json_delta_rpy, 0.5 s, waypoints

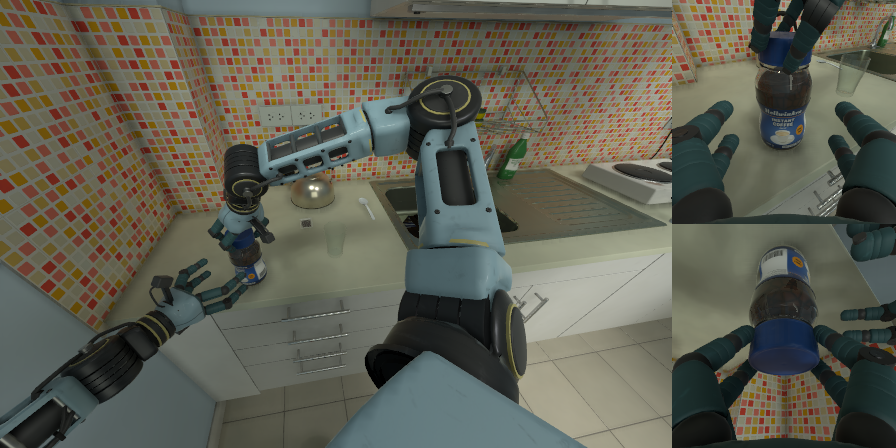R 531 -263 158, 48 -2 -88, 4 100 0, 50, tips 19 -33 130, 19 33 131, -19 33 131, -19 -33 131. L 513 -184 98, 25 -95 -18, -97 -26 0, 93, tips 19 55 131, 19 -54 131, -19 -54 131, -19 54 131. Camera 105 -71 511, 46 -64 -62, -81 -59 0

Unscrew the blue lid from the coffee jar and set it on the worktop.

{"right": {"position": {"x": 0.4, "y": -0.4, "z": -0.8}, "rotation": {"roll": 1.8, "pitch": 2.1, "yaw": -2.6}, "grip": 0.65, "thumb": {"thumb_x": -0.9, "thumb_y": -11.1, "thumb_z": 1.0}, "index": {"index_x": 0.0, "index_y": 11.0, "index_z": 0.0}, "middle": {"middle_x": 0.0, "middle_y": 12.2, "middle_z": 0.0}, "ring": {"ring_x": 0.0, "ring_y": -11.2, "ring_z": 0.0}}, "left": {"position": {"x": 17.6, "y": -59.8, "z": -16.3}, "rotation": {"roll": -0.4, "pitch": -0.2, "yaw": 0.4}, "grip": 0.69, "thumb": {"thumb_x": 0.0, "thumb_y": -7.5, "thumb_z": 0.0}, "index": {"index_x": 0.0, "index_y": 9.0, "index_z": -0.1}, "middle": {"middle_x": 0.0, "middle_y": 9.0, "middle_z": 0.0}, "ring": {"ring_x": 0.0, "ring_y": -9.0, "ring_z": 0.0}}}
